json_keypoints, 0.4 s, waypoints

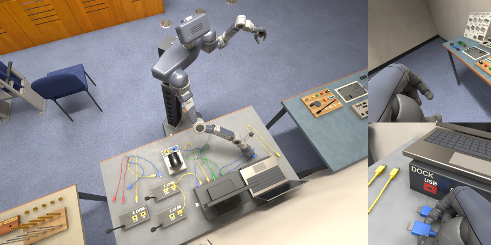R 714 -196 36, 27 42 -87, 84 -55 0, 8, tips 15 29 124, 16 60 126, 7 44 65, -10 41 58, -21 41 52. L 413 472 474, 47 2 -88, -61 -72 -34, 14, tips 15 -27 124, 15 -67 125, 6 -43 74, -10 -40 66, -22 -39 60. Base. Camera 438 -821 1477, -20 38 -90, 89 47 0
{"right": {"points": [681.1, -245.7, 139.7, 701.8, -187.9, 35.6, 725.3, -203.3, 35.5], "thumb": [15.1, 29.0, 124.4], "index": [16.1, 60.2, 125.7], "middle": [6.9, 43.9, 64.8], "ring": [-9.5, 40.7, 57.7], "little": [-21.5, 40.8, 52.5]}, "left": {"points": [357.2, 469.7, 580.0, 403.2, 459.9, 468.3, 423.6, 484.1, 479.6], "thumb": [14.7, -26.8, 124.4], "index": [15.2, -67.4, 125.2], "middle": [6.2, -43.3, 74.2], "ring": [-9.9, -39.9, 66.0], "little": [-21.5, -39.4, 59.9]}, "base": [0.0, 0.0, 0.000]}

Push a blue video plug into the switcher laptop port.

{"right": {"points": [653.8, -270.4, 231.9, 691.8, -222.4, 128.2, 705.1, -237.3, 128.1], "thumb": [16.9, 43.2, 120.5], "index": [18.0, 46.4, 120.8], "middle": [6.9, 44.9, 62.8], "ring": [-10.5, 41.7, 56.7], "little": [-21.6, 42.0, 50.9]}, "left": {"points": [356.2, 469.1, 580.4, 402.3, 459.4, 468.7, 422.7, 483.7, 480.1], "thumb": [14.2, -26.7, 124.7], "index": [15.0, -67.1, 125.1], "middle": [6.5, -43.6, 74.4], "ring": [-9.9, -39.9, 66.1], "little": [-20.9, -39.6, 59.4]}, "base": [-0.1, -0.1, 0.000]}
